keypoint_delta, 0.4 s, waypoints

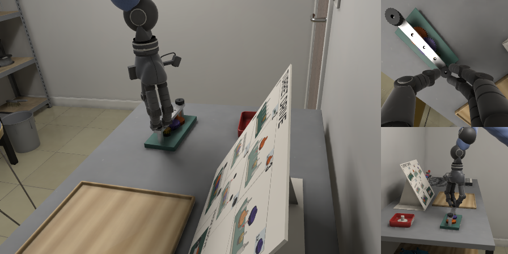R -120 376 744, 0 100 0, 42 0 -91, 15, tips 0 -19 176, 15 19 178, -15 16 177. Base. Camera 1282, -4 48 88, 100 8 0

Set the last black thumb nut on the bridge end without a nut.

R500502502523500486478500512t500509497i500490497m500493497 B500500500
